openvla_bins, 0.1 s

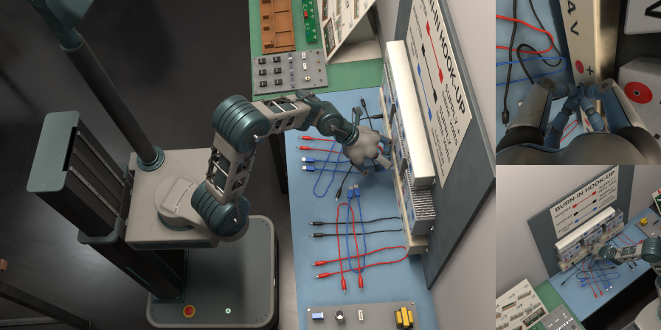R 382 -7 1401, 71 42 57, 38 45 -81, 10, tips 0 -16 154, 9 0 152, 0 13 153, -13 0 153. Base. Camera 1377, -16 -47 -87

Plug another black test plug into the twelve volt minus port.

124 129 130 127 140 117 47 128 127 128 130 128 128 128 128 128 126 128 128 128 128 128
